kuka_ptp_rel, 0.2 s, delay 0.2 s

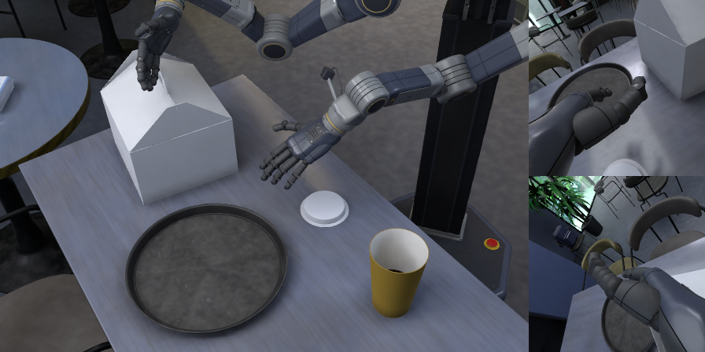R joints 86 61 -23 72 87 -93 48, 420 -564 366, 57 78 -25, 70 -62 -35, 37, tips 89 73 75, 22 123 115, -1 127 121, -19 120 117, -33 108 99. L joints -78 54 48 68 -18 -71 -5, 396 -303 134, -18 -23 -96, -73 68 -3, 46, tips 89 -72 74, 28 -129 111, 4 -137 116, -13 -120 116, -44 -107 99. Torso joints 540. Camera 1340 39 1044, -66 -30 -69, -36 93 -6

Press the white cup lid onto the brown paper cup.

R: PTP_REL {A1 -1.35, A2 -4.32, A3 -2.53, A4 5.29, A5 0.48, A6 2.94, A7 -2.36}
L: PTP_REL {A1 -0.99, A2 -3.82, A3 -1.31, A4 3.21, A5 -0.42, A6 -0.55, A7 -3.92}
L: GRIP(44.6)
SET_torso({t1 0.9})
